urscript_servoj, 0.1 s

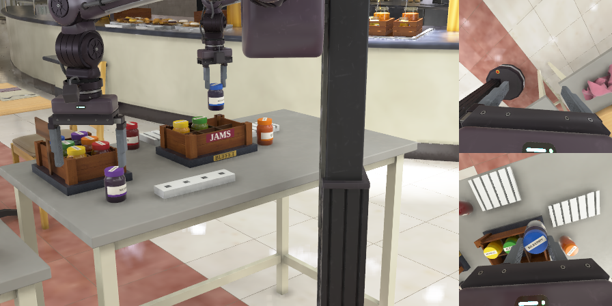R joints 101 110 -112 103 -79 -6 -39, 268 -555 202, 1 0 -100, -85 -53 0, 49. L joints 118 80 -129 106 -78 1 -156, 400 421 244, 0 0 -100, 100 -2 0, 110. Torso joints 905. Base. Camera 45 1484 586, 8 -95 -29, -100 -8 -2
servoj([1.7695, 1.9250, -1.9633, 1.7941, -1.3772, -0.1123, -0.6881]) # right
rq_move(142) # right
servoj([2.0663, 1.3987, -2.2492, 1.8567, -1.3659, 0.0257, -2.7277]) # left
rq_move(0) # left
set_torso([0.905])
set_base([0.000, 0.000, 0.0000])

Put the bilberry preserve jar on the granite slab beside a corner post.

servoj([1.6158, 1.9432, -1.8743, 1.9709, -1.3234, -0.1114, -0.2593]) # right
rq_move(167) # right
servoj([2.0708, 1.3999, -2.2466, 1.8580, -1.3721, 0.0276, -2.7274]) # left
set_torso([0.903])
set_base([0.000, 0.000, -0.0005])
